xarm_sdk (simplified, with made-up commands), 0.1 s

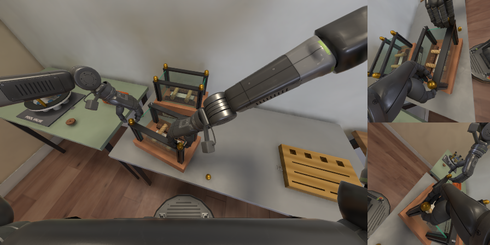R 305 12 218, -1 0 -100, 19 98 0, 31, tips 15 24 125, 21 70 125, 4 69 125, -12 70 122, -28 72 109. L 427 233 222, -6 16 -98, -31 94 17, 31, tips 15 -24 124, 21 -70 126, 4 -70 126, -12 -70 122, -28 -72 109. Base. Head 0 51. Camera 69 1 654, 62 0 -79, 0 -100 0
right.set_servo_cartesian([305.4, 12.2, 218.4, -179.8, -0.4, 169.3])
right.set_gripper_position(272)
right.move_thumb(15.1, 23.7, 124.7)
right.move_index(21.3, 69.5, 125.1)
right.move_middle(3.7, 69.4, 125.4)
right.move_ring(-12.5, 70.2, 121.7)
right.move_little(-28.0, 72.3, 109.2)
left.set_servo_cartesian([426.7, 232.6, 221.5, 170.1, -0.3, -161.9])
left.set_gripper_position(273)
left.move_thumb(15.0, -23.9, 124.4)
left.move_index(21.3, -69.8, 125.7)
left.move_middle(3.7, -69.9, 125.7)
left.move_ring(-12.4, -70.0, 121.7)
left.move_little(-27.9, -71.9, 109.3)
base.move(0.0, 0.0, 0.0)
head.move(-0.1, 51.5)

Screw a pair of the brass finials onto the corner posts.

right.set_servo_cartesian([307.6, 13.3, 218.6, -180.3, 0.0, 174.3])
right.set_gripper_position(273)
right.move_thumb(15.0, 23.9, 124.7)
right.move_index(21.3, 69.3, 125.0)
right.move_middle(3.7, 69.4, 125.3)
right.move_ring(-12.4, 70.2, 121.7)
right.move_little(-28.0, 72.4, 109.2)
left.set_servo_cartesian([427.6, 233.5, 221.3, 170.3, 0.1, -156.9])
left.set_gripper_position(276)
left.move_thumb(14.9, -23.3, 124.4)
left.move_index(21.3, -70.3, 125.7)
left.move_middle(3.7, -69.8, 125.7)
left.move_ring(-12.3, -69.3, 121.7)
left.move_little(-27.9, -72.1, 109.3)
base.move(0.0, -0.1, 0.0)
head.move(0.0, 51.4)
